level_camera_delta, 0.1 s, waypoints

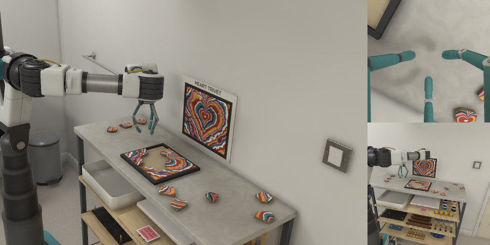R -133 746 1675, 0 100 0, -69 0 73, 52, tips 0 -32 199, 28 16 199, -28 16 199. Base. Camera 792, 2 38 92, 100 -6 0

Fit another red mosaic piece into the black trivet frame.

R476500589500479500501t500500500i500500500m500500500 B500499500
